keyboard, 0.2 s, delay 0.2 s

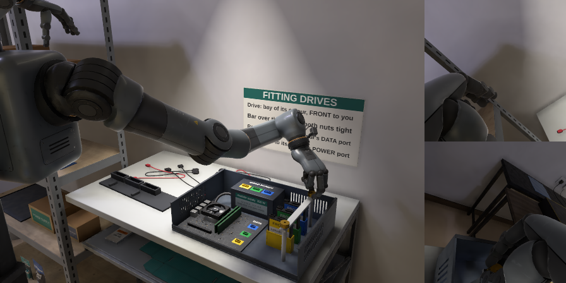R 292 508 940, 0 100 0, 41 0 -91, 9, tips 21 34 123, 24 57 123, 6 63 125, -14 42 56. L -498 46 1185, 8 97 25, -48 25 -84, 96, tips 17 13 122, 29 -106 123, 6 -107 125, -18 -107 121. Base. Camera 636, -1 34 94, 100 3 0

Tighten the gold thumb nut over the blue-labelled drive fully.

R> z2 thumb 0 -8 2 index 0 3 1 middle 0 7 2
